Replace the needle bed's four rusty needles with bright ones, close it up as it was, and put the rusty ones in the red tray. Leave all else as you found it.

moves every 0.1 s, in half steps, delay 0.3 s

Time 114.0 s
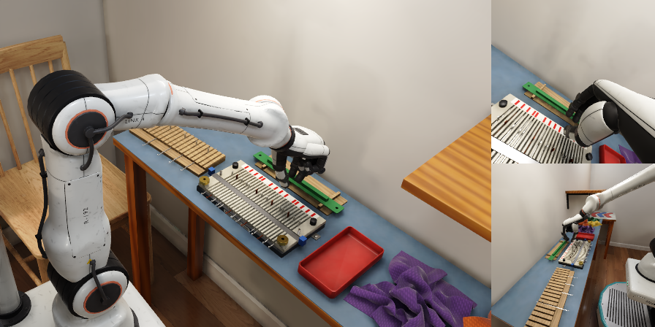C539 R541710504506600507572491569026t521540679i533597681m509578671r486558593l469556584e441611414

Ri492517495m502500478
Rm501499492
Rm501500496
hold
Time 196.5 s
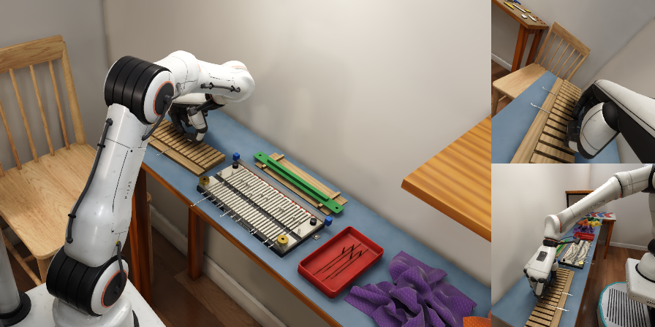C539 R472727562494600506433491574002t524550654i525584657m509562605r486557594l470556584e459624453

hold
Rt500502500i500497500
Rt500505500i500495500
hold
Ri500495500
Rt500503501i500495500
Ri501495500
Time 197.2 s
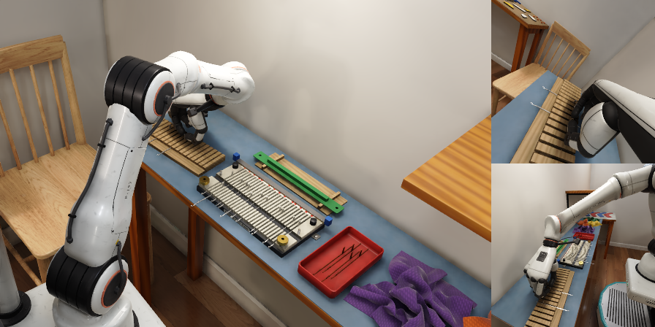C539 R472727562494600506433491574000t524553654i526581657m509562605r486557594l470556584e459624453

Rt500503500i500495500
Rt500500499i500499499
Rt501502498i501497498m500500499r500500499
Rt501505497i501495496m500500495r500500496l500500497
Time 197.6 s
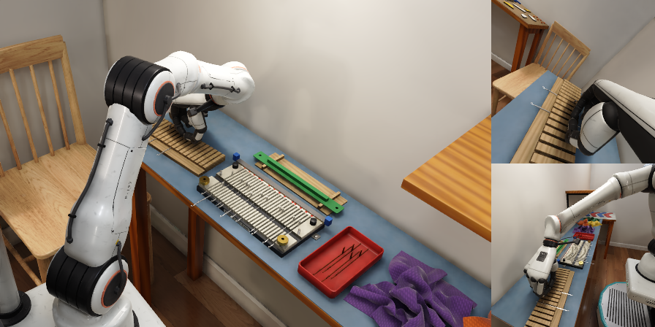C539 R472727562494600506433491574000t524556655i526576658m509562605r486557594l470556584e459624453

Rt501506497i501494497l501500496
Rm500500495r500500496l501501496
Rt501506498m500500496r500500496l501501496
Rm500500496r500500496
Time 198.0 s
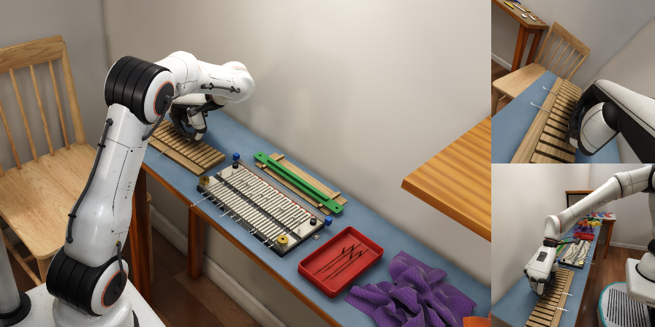C539 R472727562494600506433491574000t525557654i527575656m509562601r486557591l470556582e459624453

Rm500500496r500501496l500501497
Rm500500496r500501496l500501497
Rm500500496r500501496l500501497
Rm500500496r500501496l500501497
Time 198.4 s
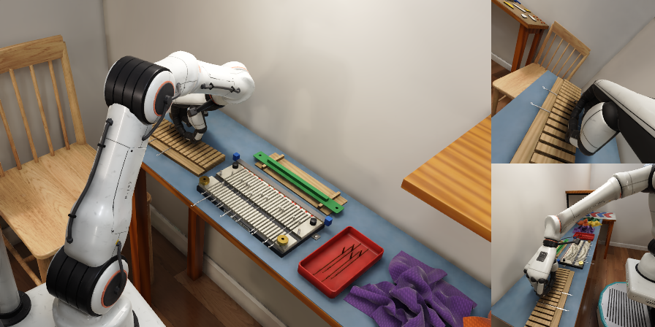C539 R472727562494600506433491574000t525557654i527575656m509562596r486557586l470557577e459624453

Rm500501496l500501497
Rr499502498l500501498
R499492497
R499486497m500501499r499502499
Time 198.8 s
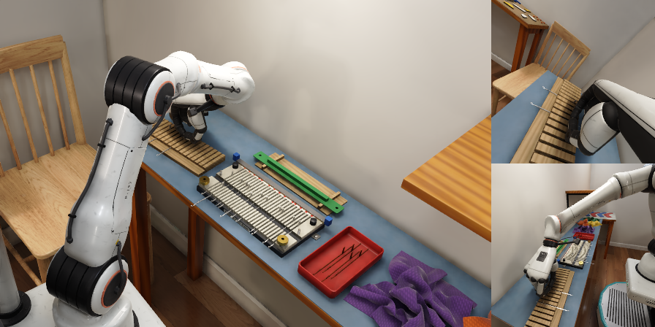C539 R472727562494600506433491574000t525557654i527575656m510562591r486558581l469559573e459624453

R499474497
R501462498
R501458498
R501462498
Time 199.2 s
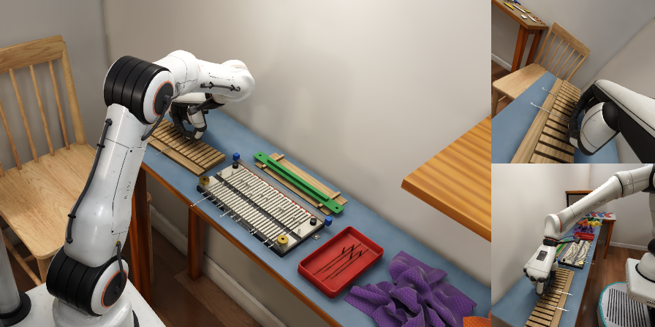C539 R472725562494600506433491574000t525557654i526575656m510564589r486560580l469559572e459623452

R501478498
R499492497
hold
hold
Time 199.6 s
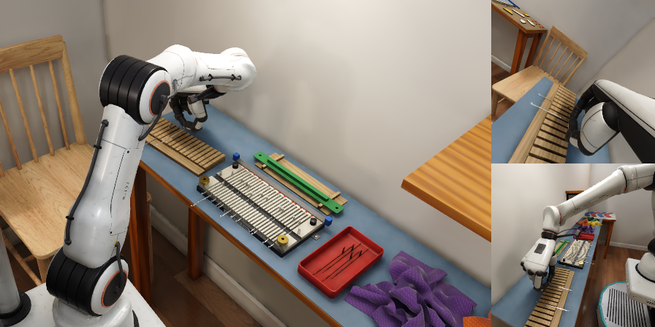C539 R472717562494600506433491574000t525557654i526575656m510564589r485560580l469559572e458622450

R521498472
R542496449499502502500
R556494431
R562496422497502501500
R566498419497504501500
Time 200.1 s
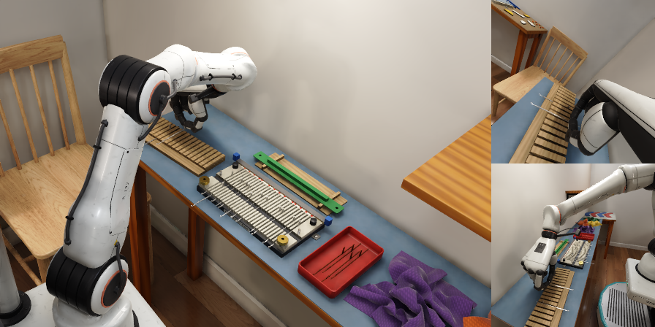C539 R474718560494600506433492574000t525557654i526575656m510564589r485560580l469559572e458622449

R566498418497504503500
R566496419495502502500
R566498419495502502500
R566498419495502502500
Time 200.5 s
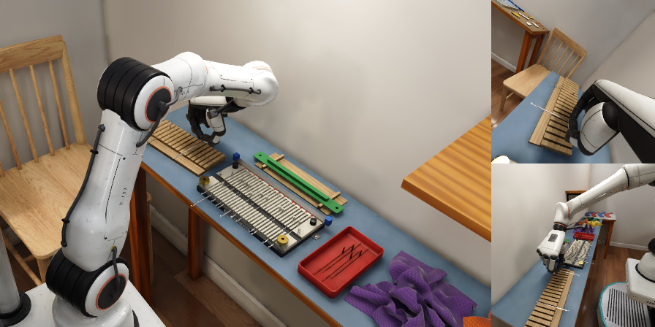C539 R488717542493600506435490576000t525557654i526575656m510564589r485560580l469559572e460618439

R566498419495502502500
R566498419496502500500
R566498419496502500500
R566498418495504502500
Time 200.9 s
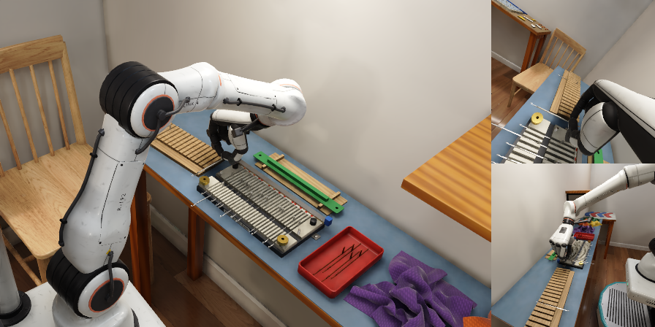C539 R501717527491599505437490577000t525557654i526575656m510564589r485560580l469559572e462618435

R565498421
R566498419495502502500
R561500424495502502500
R542516449492502503500
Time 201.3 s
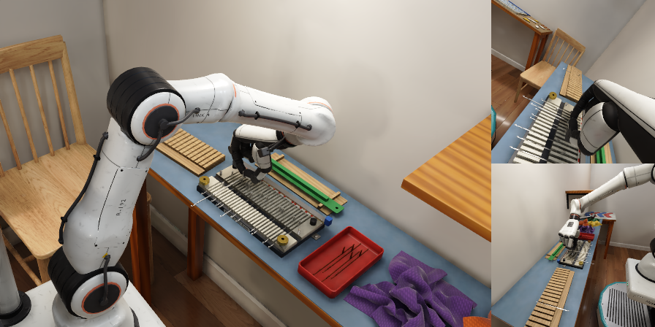C539 R515716509490599504439491579000t525557654i526575656m510564589r485560580l469559572e466618430

R522530475491500505500
R506526492
R502508496
hold
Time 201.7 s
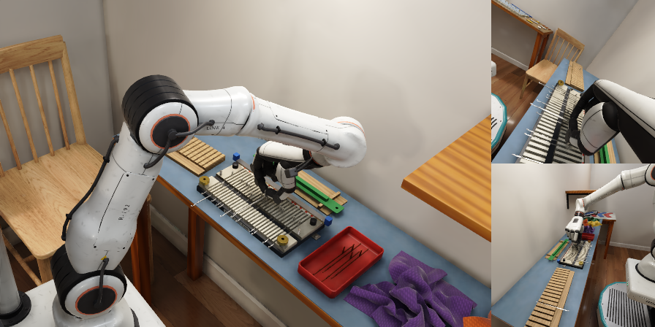C539 R527717494488599502441491580000t525557654i526575656m510564589r485560580l469559572e472619428

R498498499498500499500
hold
R499498497
hold
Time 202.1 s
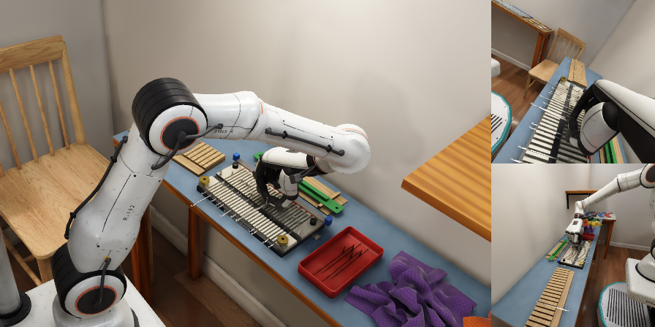C539 R528721493486599499441492580000t525557654i526575656m510564589r485560580l469559572e474621429

hold
R498504499
R497508501
R498510499
R498510499
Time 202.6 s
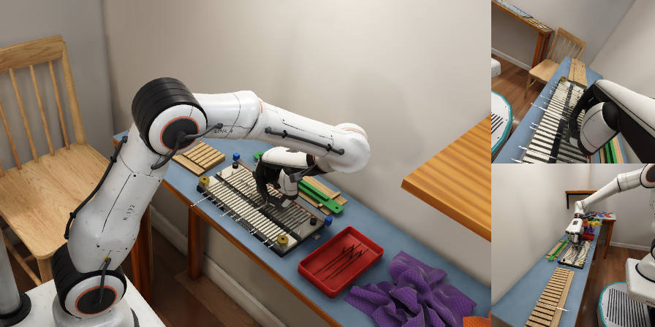C539 R528721493486599499441493580000t525557654i526575656m510564589r485560580l469559572e474621429

R498508499
R498508499501500498500
R499508497503500497500
R497506497507502494500
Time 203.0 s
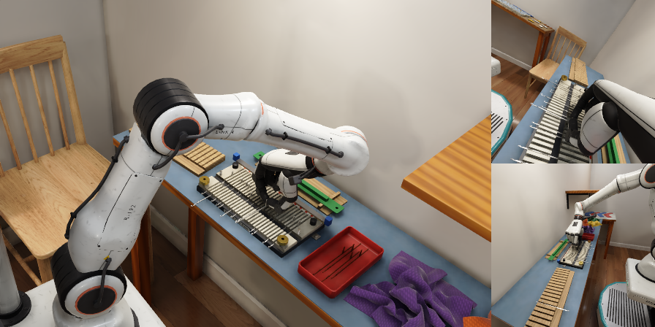C539 R528723493486599499441493580000t525557654i526575656m510564589r485560580l469559572e475621430

R497506497508502492500
R497504497508500492500
R499504497
hold
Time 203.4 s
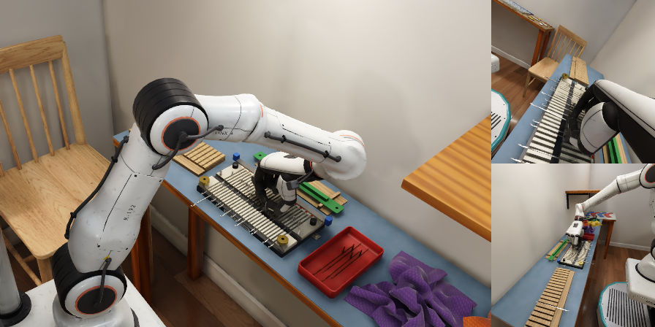C539 R528725493489599502441492580000t525557654i526575656m510564589r485560580l469559572e473620429

R499500497501500498500
R499498497
hold
hold
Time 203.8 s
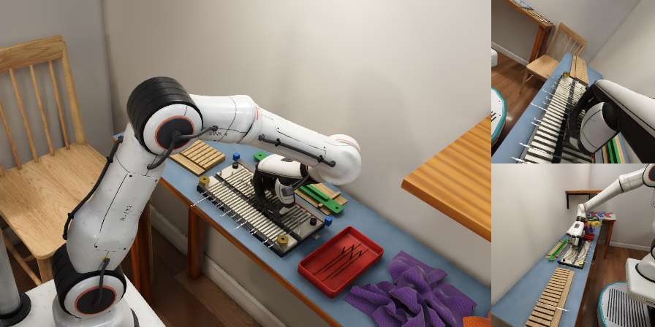C539 R528726493492600504441492580000t525557654i526575656m510564589r485560580l469559572e472619428

hold
R498498499
hold
R498496499
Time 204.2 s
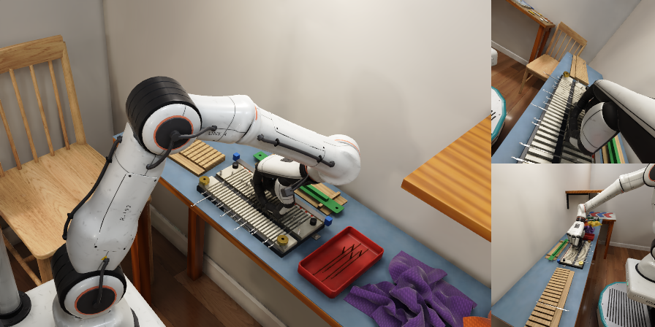C539 R528726493493600505441492580000t525557654i526575656m510564589r485560580l469559572e472619428

hold
R498498499
hold
Rt500503499i500497499
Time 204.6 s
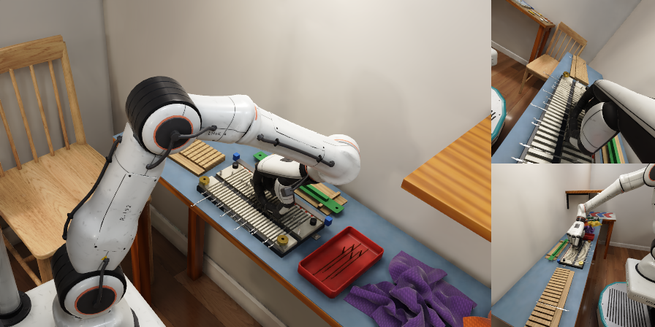C539 R527726493493600505441492580000t525557654i526575656m510564589r485560580l469559572e472619428

Rt500501500i500499500
Rt500499500i500501500
Rt500498499i500502499
R498492499t500498499i500502499
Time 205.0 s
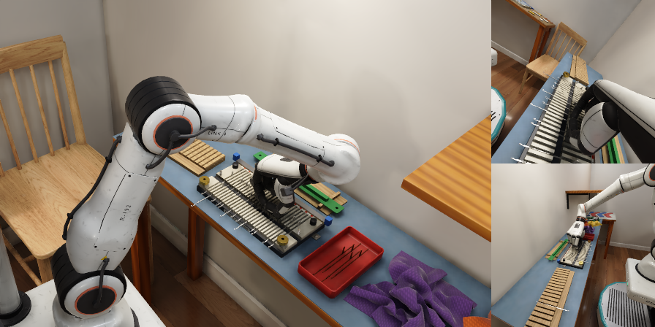C539 R527726493493600505441492580000t524557654i526575657m510564589r485560580l469559572e472619428

R498480499t500497500i499503500
R493466506t500494500i499507500m500499506r500499502l501498503
R484458517t500495500m499499508r500498509l501496505
R463466540500498500500t500497500m499499508l500499506
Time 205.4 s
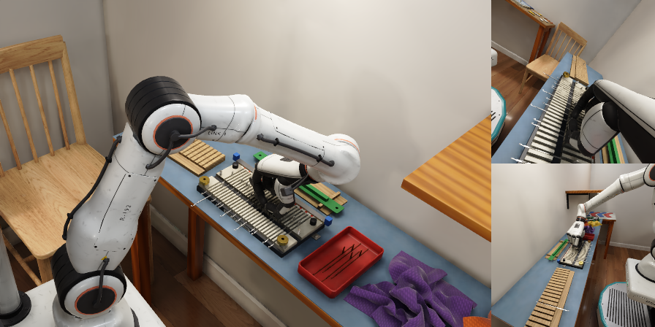C539 R527725493492600505441492580000t524555654i526577656m510564589r485560580l469559572e471619427

R437484569r500499505l500499504
R421502586500496500500m500500503r500500503
R420506588503496499500m500500503r500500503l501500502
R420504589m500500503r500500503l501500502
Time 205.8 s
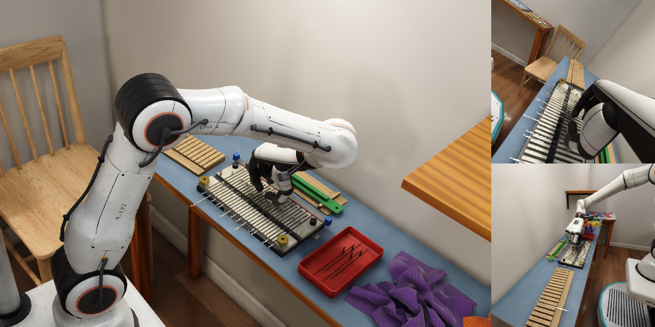C539 R522718500493600505440492580002t524549654i525584656m509562597r486558588l469556578e466617428

R423504586504498500500m500500503r500500503l501500502
R420504588504496500500m500500503l501500502
R421504586m500500503r500499502l501500502
R420504589504498500500m500500503l500500503
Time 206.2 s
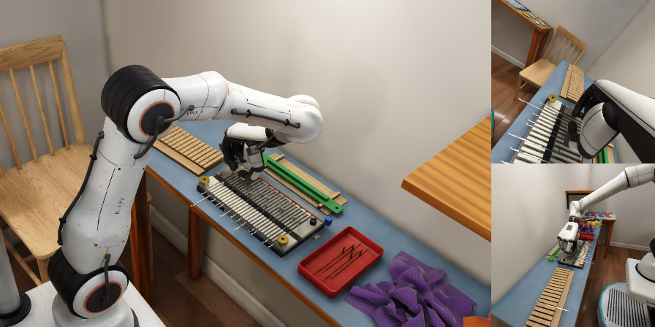C539 R505719520493600504438493578002t524549654i525585656m509562600r486558591l469556581e462617434

R422504588504498500500m500500503l500500502
R420504588504496500500l500499502
R420502588
R423504586505498498500
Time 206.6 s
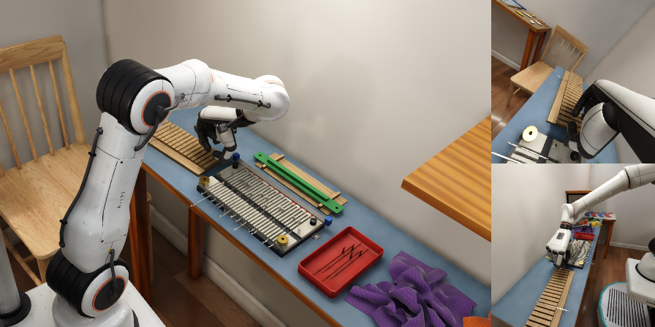C539 R488721540494600504436493576002t524549654i525585656m509562604r486557594l469556584e459619441

R422504588l501500500
R431504579504498500500
R448502560
R466500538
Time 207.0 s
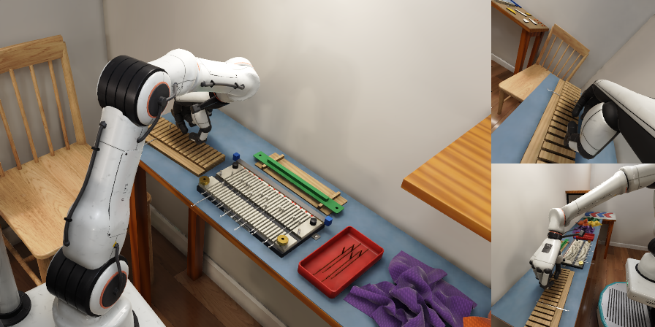C539 R471722560494600504434493575002t524549654i525585656m509562605r486557594l469555585e457622451

R488498512
hold
R502498496504500502500
hold
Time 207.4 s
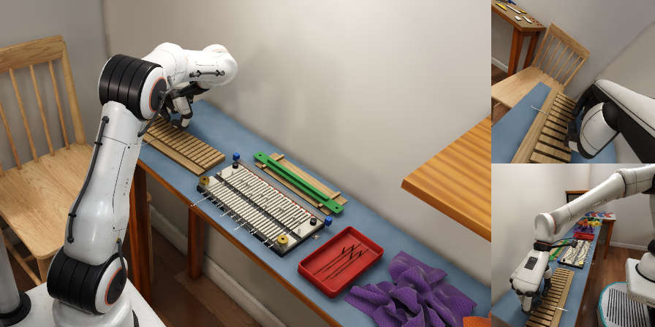C539 R461722572495600505433493574002t524550654i525585656m509562605r486557594l470555585e456625457

hold
R501508498
R499518497500498500500
R499522497
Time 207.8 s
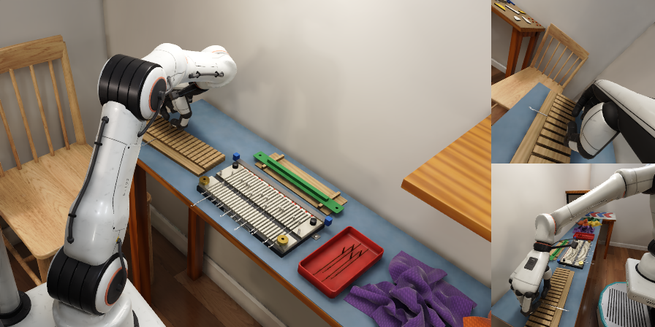C539 R461722572494600506433491574002t524550654i525585656m509562605r486557594l470555585e456625456

R499516497
R501506498
hold
hold
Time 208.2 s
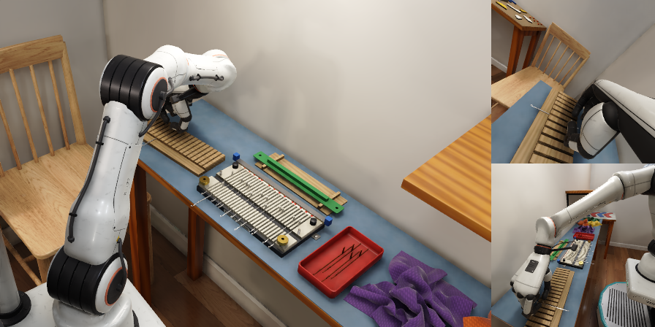C539 R460726572494600506433491573002t524550654i525585656m509562605r486557594l470555585e456626458

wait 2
Rt500502500i500497500
R499498497t500504500i500495500
hold
Rt500503500i500495500
Rt500503500i501495500
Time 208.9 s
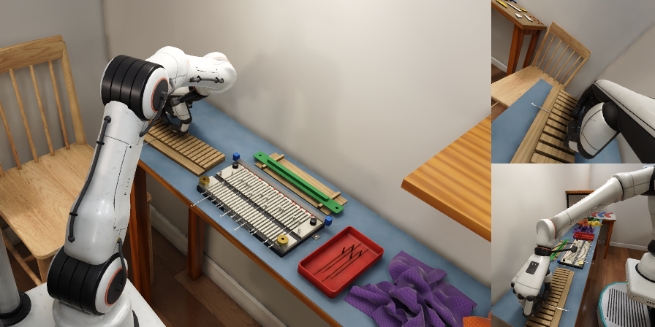C539 R461727572494600506433491573001t524550654i525583657m509562605r486557594l470555585e456626458

Ri501495500
Rt500503501i501495500
Rt500503501
Rt500500499i500499499
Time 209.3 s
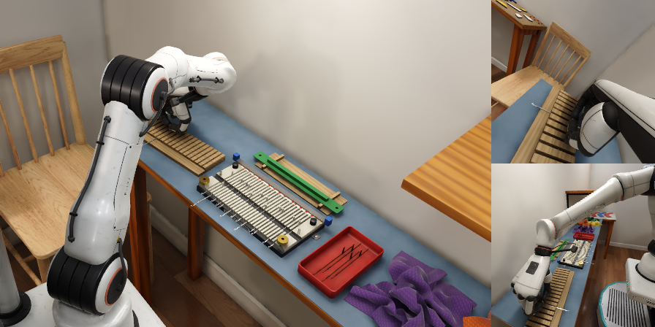C539 R461727572494600506433491573000t524554654i526579657m509562605r486557594l470555585e456626458

Rt500502497i500497497m500500498r500501498l500500498
Rt501504497i501494496m500499495r500500496l501500496
Rt501506498r500500496l501501496
Rt501505498m500500495r500500496l501501496
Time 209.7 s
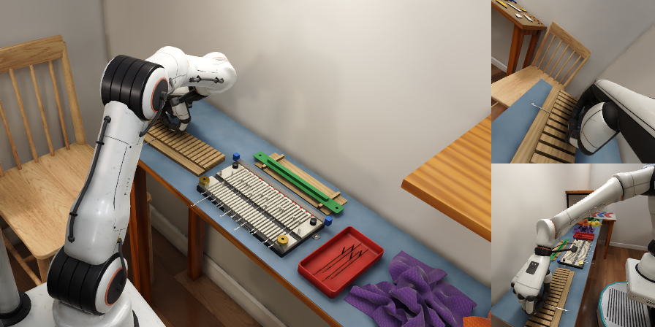C539 R461727572494600506433491573000t524556655i527576657m509562605r486557594l470555585e456626458

Rt501506498i501495498m500500495r500500496l501501496
Rr500501496
Rm500500496r500501496l500501497
Rm500500496r500501496l500501497
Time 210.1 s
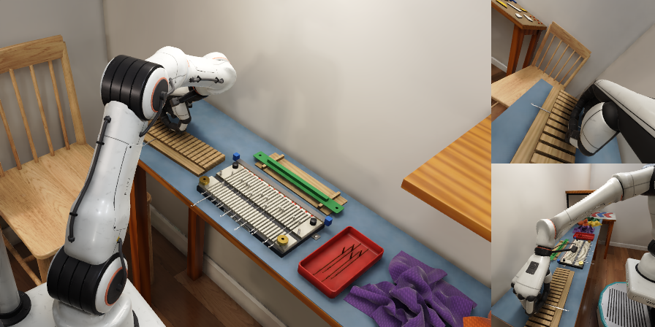C539 R461727572494600506433491573000t524556654i527574656m509561600r486557589l470556580e456626458

hold
Rm500500496r500501496l500501497
hold
Rm500501497r499501497l500501498
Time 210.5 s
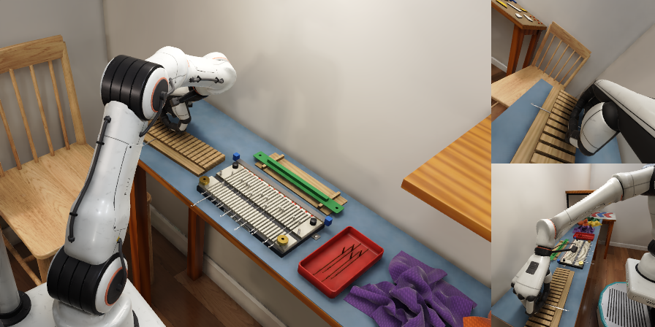C539 R461727572494600506433491573000t524557654i527574657m509561594r486558584l470558576e456626458

Rm500502498r499502498l500501499
R501492498
R501486498
R499472497
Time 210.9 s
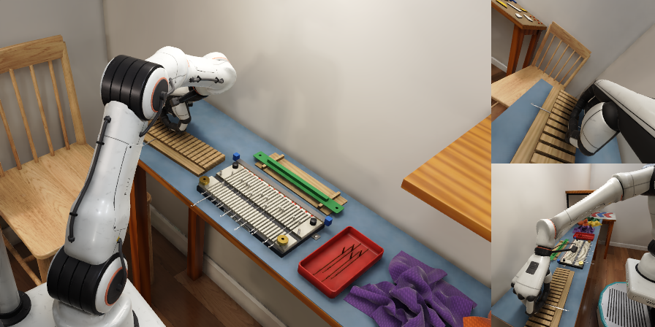C539 R461727572494600506433491573000t524557654i527574657m509562590r486559580l469559573e456626458

R499462497
R499460497
R499464497
R499476497
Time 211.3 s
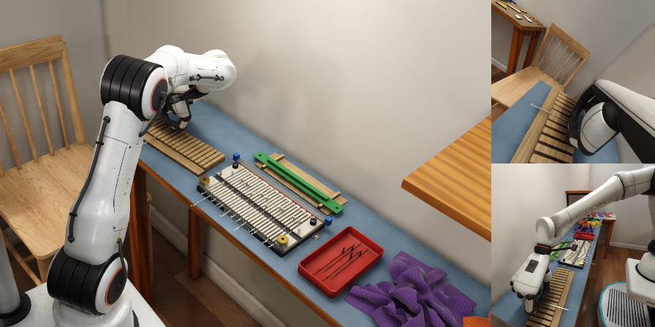C539 R461723572494600507433491573000t524557654i527574657m509563589r486560580l469559572e456625456

hold
hold
hold
hold
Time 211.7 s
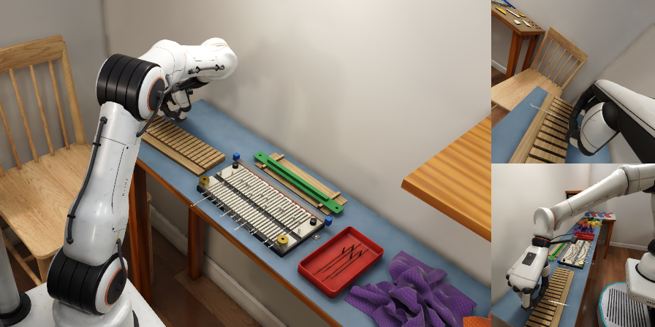C539 R460717572494600506433491573000t524557654i527574657m509563589r486560580l469559572e455624455

R521498472500502500500
R544496445
R561494426499502502500
R566496419497502501500
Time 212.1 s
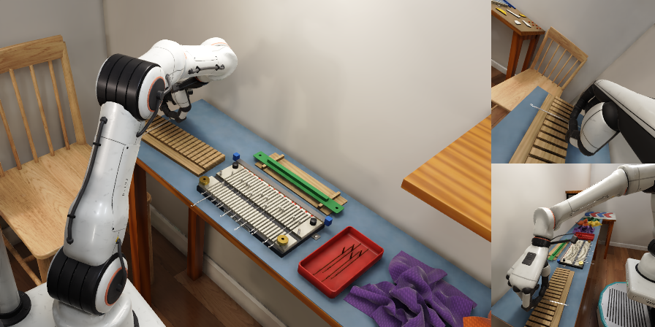C539 R461717571494600506433491573000t524557654i527574657m509563589r486560580l469559572e455624455

R569498417497504501500
R567498416497504503500
R570498415
R569498417496502500500
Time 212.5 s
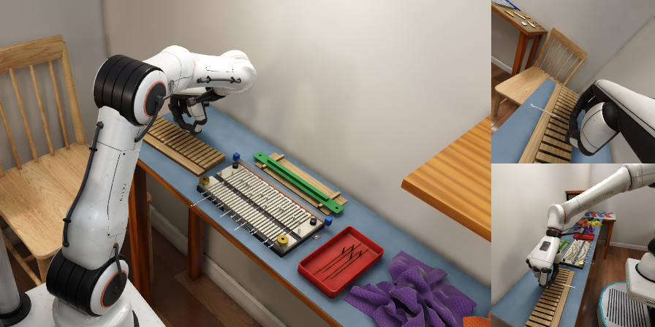C539 R476717553493600507435491575000t524557654i527574657m509563589r486560580l469559572e457619444

R568496414496502500500
R568496414495502502500
R570498415495502502500
R569500417495502502500
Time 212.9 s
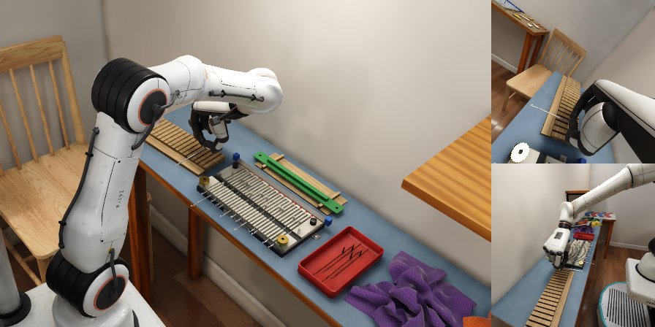C539 R489717537492600506437490577000t524557654i527574657m509563589r486560580l469559572e458617438

R570498415494502499500
R567496416494502499500
R570496415496504500500
R570498415495504502500
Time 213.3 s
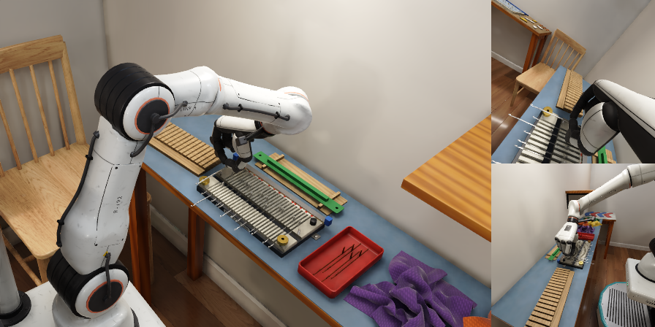C539 R505716516491599505438491578000t524557654i527574657m509563589r486560580l469559572e461616431

R571498413
R569498417496502500500
R570498415496502500500
R563502421495502502500
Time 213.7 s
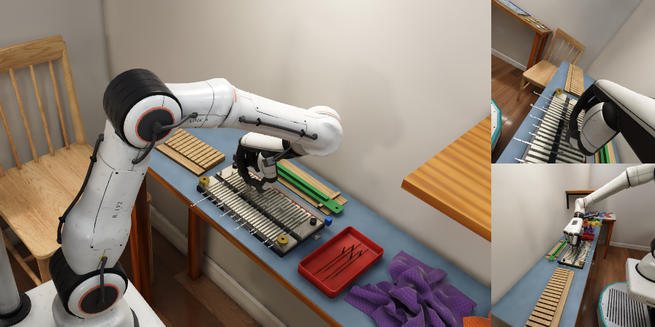C539 R520716498490599504441491580000t524557654i527574657m509563589r486560580l469559572e466617427

R545518446494502504500
R525532472491500505500
R509524489
R502508496
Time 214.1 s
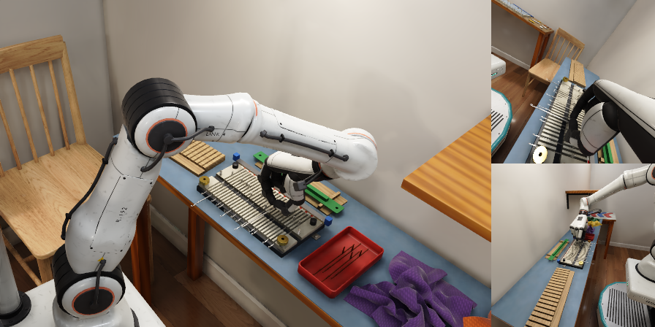C539 R533717482488599502443491581000t524557654i527574657m509563589r486560580l469559572e473619424

R498498499498500499500
hold
hold
R498504499
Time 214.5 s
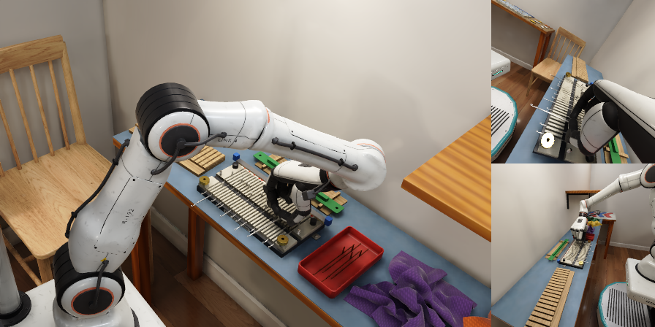C539 R534720480486599499442493581000t524557654i527574657m509563589r486560580l469559572e476621425

R496508498
R496510498
R499508497
R501508498
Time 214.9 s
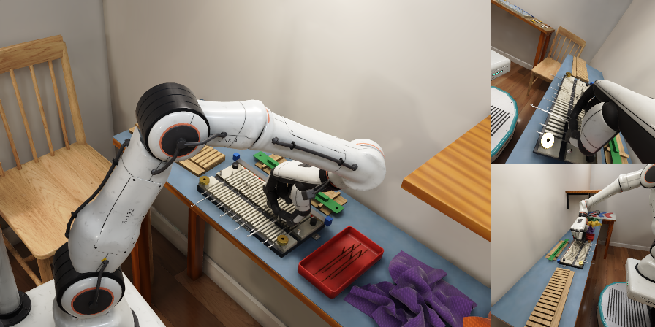C539 R534721480486599499442493581000t524557654i527574657m509563589r486560580l469559572e476621426

R498508499
R498508499503500497500
R496508498505500493500
R497506497508500492500
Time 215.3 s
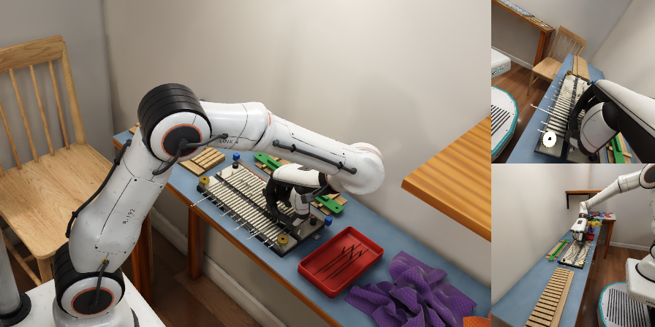C539 R534724480486599499442493581000t524557654i527574657m509563589r486560580l469559572e477621426

R497506497508500492500
R499502497504500495500
hold
hold
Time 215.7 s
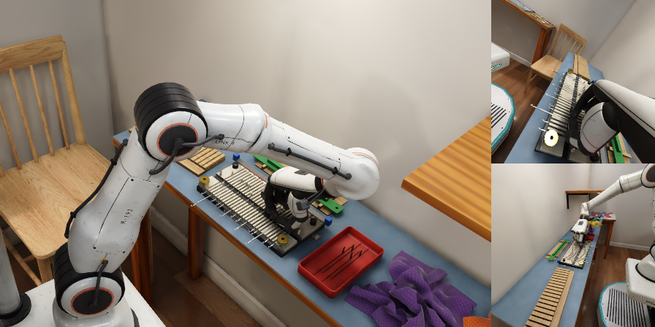C539 R534725480491600503442492581000t524557654i527574657m509563589r486560580l469559572e475620425

hold
Rt501503499i500497499
Rt500499500i500499500
Ri500501500
R498498499t500498500i500502500
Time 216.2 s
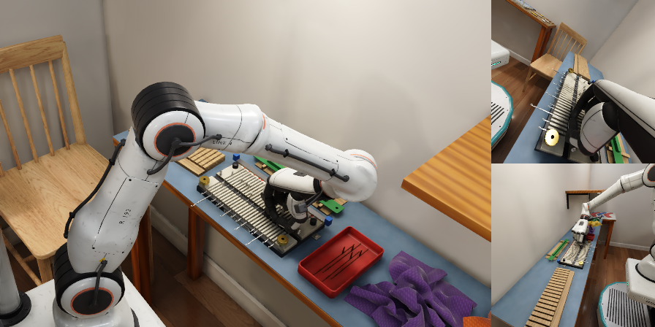C539 R534726480492600504442492581000t524557654i527575657m509563589r486560580l469559572e474620424

R498486499t500498499i500503499
R499474497501502498500t500497500i500503500
R499470497501518498500t500494500i499507500m500499506r500500504l501498503
R499474497500534500500t500496500m500498510r500498505l501497505
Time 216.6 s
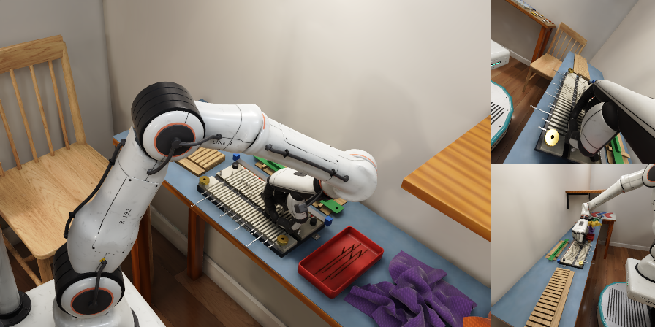C539 R534725480492600504442492581000t524554654i527577657m509563589r486560580l469559572e474619424

R500484496501548498500m500499512r500498510l501497508
R499492497501558498500t500500501m499500509l500499505
R497498497502560496500t500500501m499500506r500499506l500500504
R498500495502560496500m500500503r500500503l501500502
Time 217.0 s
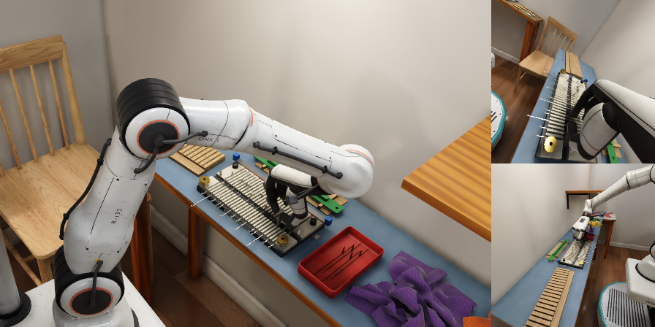C539 R534720480494600506462492592001t524549654i526584657m509561599r486558585l469556578e465616421

R498500495500562496500m500500502r500500503l501500502
R499502497500562496500r500500503l501500502
R499502497500562496500l500500502
R497502497500560496500
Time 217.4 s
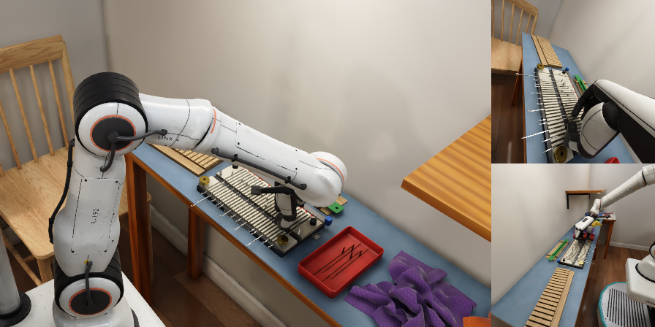C539 R534720479497600507507493599002t524549655i526584657m509561604r486558592l470556582e450612416

R496502498500554496500l500499501
R497502497500552496500
R499502497500546496500l501500501
R498502499498538495500
